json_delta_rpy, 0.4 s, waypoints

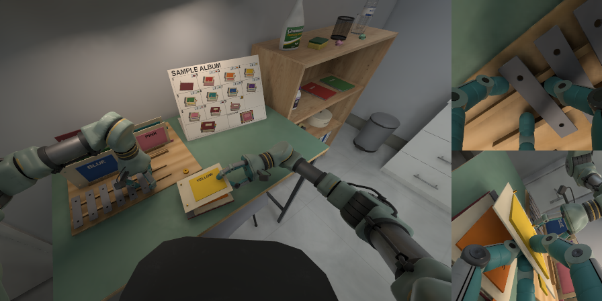R 443 39 66, -41 91 -11, 74 40 54, 0, tips 0 -7 146, 10 6 147, -6 2 145. L 443 310 24, 0 0 -100, -50 87 0, 44, tips 0 30 147, 26 -15 146, -26 -15 146. Base. Camera 106 6 560, 68 4 -73, 5 -100 0

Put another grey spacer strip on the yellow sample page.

{"right": {"position": {"x": -1.2, "y": 0.5, "z": -17.1}, "rotation": {"roll": -5.1, "pitch": -2.8, "yaw": 0.2}, "thumb": {"thumb_x": 0.0, "thumb_y": 6.3, "thumb_z": -3.8}, "index": {"index_x": -12.8, "index_y": -8.2, "index_z": -7.9}, "middle": {"middle_x": 9.8, "middle_y": -4.2, "middle_z": -5.9}}, "left": {"position": {"x": 0.0, "y": 0.0, "z": 0.2}, "grip": 0.21, "thumb": {"thumb_x": 0.0, "thumb_y": -5.3, "thumb_z": 0.1}, "index": {"index_x": -6.6, "index_y": 3.3, "index_z": 0.1}, "middle": {"middle_x": 6.7, "middle_y": 3.4, "middle_z": 0.1}}, "base": {"forward": -0.1, "left": 0.0, "turn_left": 0.0}}
